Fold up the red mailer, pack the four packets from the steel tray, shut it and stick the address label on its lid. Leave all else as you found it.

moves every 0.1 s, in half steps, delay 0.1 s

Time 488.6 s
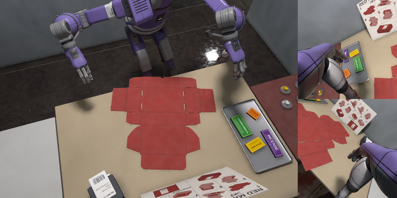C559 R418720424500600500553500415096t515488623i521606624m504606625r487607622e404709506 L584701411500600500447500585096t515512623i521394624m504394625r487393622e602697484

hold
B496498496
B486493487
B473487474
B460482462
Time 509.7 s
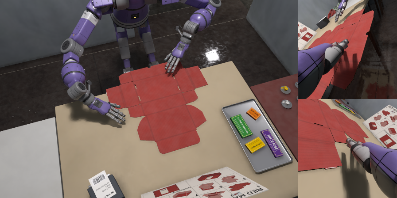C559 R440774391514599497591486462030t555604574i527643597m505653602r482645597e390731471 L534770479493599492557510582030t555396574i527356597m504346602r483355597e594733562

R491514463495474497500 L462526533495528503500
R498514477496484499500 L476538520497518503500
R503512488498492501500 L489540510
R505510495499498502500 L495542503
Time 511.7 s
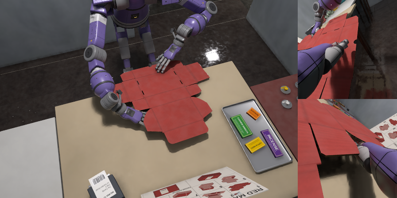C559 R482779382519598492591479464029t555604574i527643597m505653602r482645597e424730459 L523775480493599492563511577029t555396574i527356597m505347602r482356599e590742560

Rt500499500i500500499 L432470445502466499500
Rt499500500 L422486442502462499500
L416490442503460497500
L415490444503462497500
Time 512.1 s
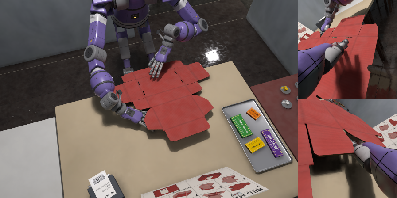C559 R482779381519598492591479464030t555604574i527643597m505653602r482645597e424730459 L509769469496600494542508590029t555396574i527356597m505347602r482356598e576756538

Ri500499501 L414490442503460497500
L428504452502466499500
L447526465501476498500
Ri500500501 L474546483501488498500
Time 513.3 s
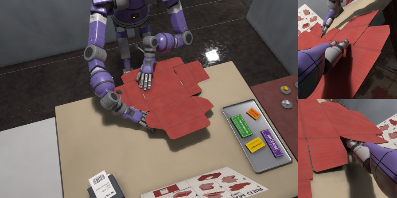C559 R482779382519598492591479464029t555604575i527642599m505653602r482645597e424731459 L490780456499599487513513598035t555396574i527352590m503340592r482350591e551767525

Rt501501499i500502497 Li501506507m502510513r501508510
Ri500502497 Li501506508m502511514r501506508
Rt502500499 Li500507508m502512514r501509511
Ri500501499 Li500507509m502512515r501508510
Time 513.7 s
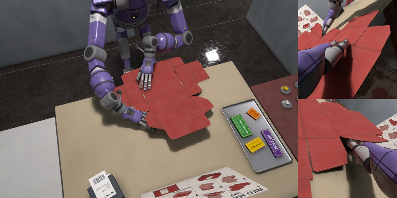C559 R482779382519598492591479464029t556604574i527643597m505653602r482645597e424731459 L490780456499599487513514598035t555396574i527352591m504340593r482351592e551767525

R512486509500496500500t502499499 Li500508509m502513516r501510511
R528468528500490500500t501500500 Li500507509m502514516r501510512
R536456543500486500500 Li500509510m502515516r501511511
R532450552502486499500t503500498i500500501 L501532504i500509510m503516517
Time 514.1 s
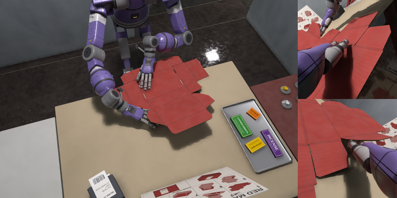C559 R485775385519598493592479467029t551605575i526644596m505653602r482645597e422731459 L491780455499599485513515598033t555396574i527354594m503343597r482353596e551767525

R516452556502488499500t506499498 Li500510510m503516517r501508509
R499454560t508499497i500499501 Li500509510m504516517r502509509
R487460565500492500500t508499497 Lm505517517
R480472567500488500500t510498497i500500499 Lr503508508
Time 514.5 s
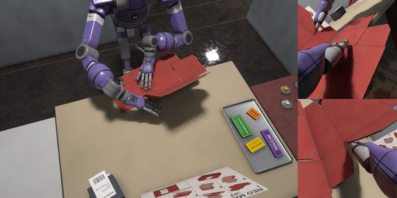C559 R487765397520598494594479473028t552605575i526643597m505653602r482645597e412731461 L491779455499599484512516598030t555396574i527357597m502345600r481356599e551767525

R475494570501484498500t509498498i500500499 Lm506517516
R475512570501482498500e444512531 Li500507507m506516515
R480532561500484494500t506498499e450516532 Lm506516516r502506507
R486544544500488492500t506497500e465524532 Lm506517516r502506506
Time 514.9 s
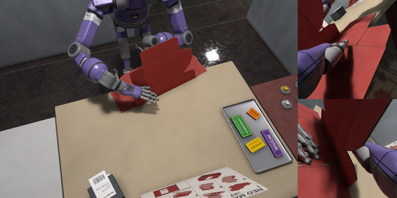C559 R482764411522597496596477483029t558604573i526643596m505653602r482645597e400734467 L491779455499599484512516598030t555396574i527357598m503346601r482357599e551767525

R490552530499494489500t504498501 Lm507517516
R493552519499498489500t502498501i500500501 Li500506506m507518516r503506506
R497548510498500491500t500499502 Lm507518516
R499548504499500496500t499499503 Lr502505505
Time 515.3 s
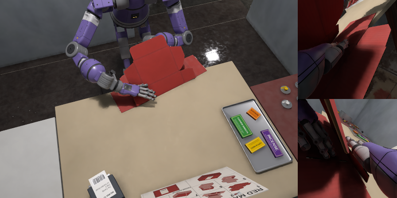C559 R481772417531595496594469486029t560604570i526643597m505653602r482645597e394739473 L491779455499599484512516598030t555396574i527357598m503345601r482356599e551767525

R498540501499498498500t500498503 Lr502505505
Rt504496504 Lm507519517
Rt505495505 Li499506506
R498524499t506494506 Lm508520517r502504505
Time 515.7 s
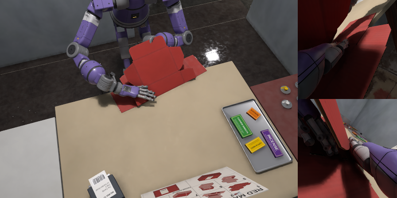C559 R481775418535594497593465486025t552608569i526643597m505653602r482645597e394742475 L491779455499599484512516598030t555396574i527357597m503345600r483356598e551767525

Rt507494507 Lm508520518
Rt507494508
Rt507493508 Lr502504504
Rt508492508 Lm508521519r502505505
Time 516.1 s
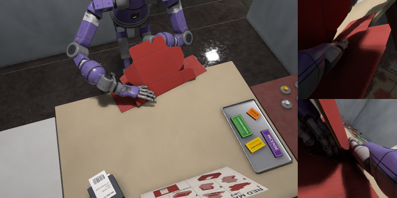C559 R481775418535594497593465485026t552607570i526643597m505653602r482645597e394742475 L491779455499599484511516598030t555396574i527357597m504345600r483355598e551767525

Rt509492508 Lr501504504
Rt508492509 Li498506506m508522519
Rt508492509
Rt510490509 Li498505505
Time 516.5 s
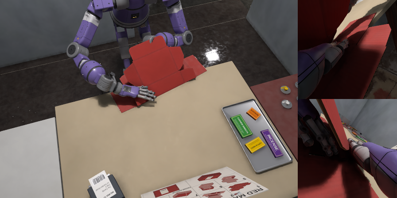C559 R481774418535594497592465485027t552606573i526643597m505653602r482645597e394742475 L491779455499599484511516598030t555396574i527357597m504345600r483356598e551767525

Rt510490508 Lm508523520
R496528499t511489509
Lr501503503
Rt513490506 Lm508524520
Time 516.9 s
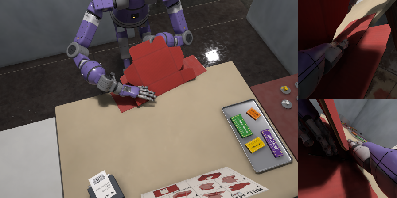C559 R481775417535594497592465485029t552604576i526643597m505653602r482645597e394742475 L491779455499599484512516598030t555396574i527357597m504345600r483356598e551767525

hold
Rt513491505 Lm509524521
Lm509525521
Rt512491505
hold
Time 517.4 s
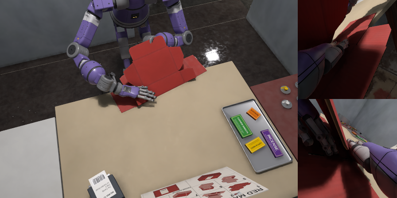C559 R481775417535594497592465485029t554604575i526643597m505653602r482645597e394742475 L491779455499599484512516598030t555396574i527357597m504345600r483356598e551767525

Rt512491505 Lm509526521
Rt511492505 Lr500502503
Rt511492504 Li498504505
Lm509527521
Lr500502502
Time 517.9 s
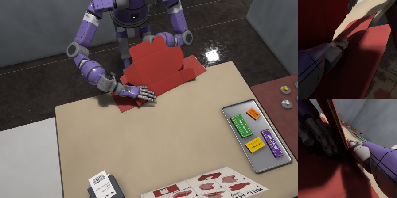C559 R481775417535594497593465485029t554604575i526643597m505653602r482645597e394742475 L491779455499599484512516598030t555396574i527357597m504346601r483355598e551767525

Rt512492504 Lr500503503
Rt513491504 Li498503504r500502502
Rt512492504 Li498503503m509527522
Rt511493504 Li498505505
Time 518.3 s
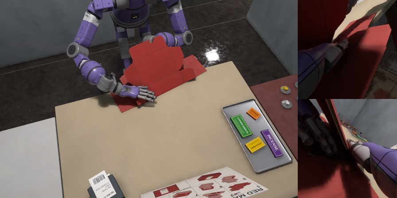C559 R481775417534594497593466485030t554603575i526643597m505653602r482645597e394742475 L491779455498599484512516598030t555396574i527357598m504346601r483356598e551767525

Rt510493504 Li497507507r500502501
Rt509494503 Li498503502m509528522
R497524503495498505500t508494503 Li498502501r500501501
Rt509494503 Li498502500m510527521
